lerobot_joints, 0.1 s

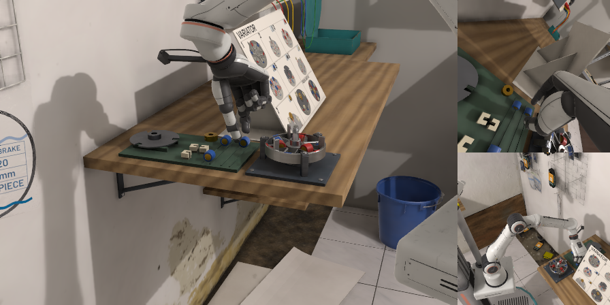R joints -12 34 87 -65 81 73, 678 -6 51, -17 -7 -98, 38 -93 0, 21, tips 21 37 177, 21 95 178, 9 62 106, -14 57 94, -30 55 84. Torso joints 491. Base. Camera -137 880 473, 65 -67 -37, -72 -69 -1
{"j1.pos": -12.1, "j2.pos": 34.4, "j3.pos": 86.7, "j4.pos": -64.7, "j5.pos": 80.5, "j6.pos": 73.0, "grip.pos": 15, "thumb_x.pos": 20.9, "thumb_y.pos": 36.6, "thumb_z.pos": 177.1, "index_x.pos": 21.5, "index_y.pos": 95.2, "index_z.pos": 178.4, "middle_x.pos": 9.1, "middle_y.pos": 61.6, "middle_z.pos": 105.5, "ring_x.pos": -14.2, "ring_y.pos": 56.9, "ring_z.pos": 93.8, "little_x.pos": -30.1, "little_y.pos": 55.4, "little_z.pos": 84.2, "t1.pos": 491.2, "forward.pos": 0.0, "left.pos": 0.0, "turn_left.pos": 0.0}

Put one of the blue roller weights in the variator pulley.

{"j1.pos": -11.9, "j2.pos": 34.3, "j3.pos": 88.2, "j4.pos": -64.4, "j5.pos": 78.2, "j6.pos": 74.7, "grip.pos": 9, "thumb_x.pos": 20.9, "thumb_y.pos": 42.6, "thumb_z.pos": 177.1, "index_x.pos": 21.5, "index_y.pos": 89.1, "index_z.pos": 178.4, "middle_x.pos": 9.0, "middle_y.pos": 61.8, "middle_z.pos": 105.9, "ring_x.pos": -14.3, "ring_y.pos": 57.0, "ring_z.pos": 93.9, "little_x.pos": -29.6, "little_y.pos": 55.3, "little_z.pos": 84.2, "t1.pos": 491.2, "forward.pos": 0.0, "left.pos": 0.0, "turn_left.pos": 0.0}
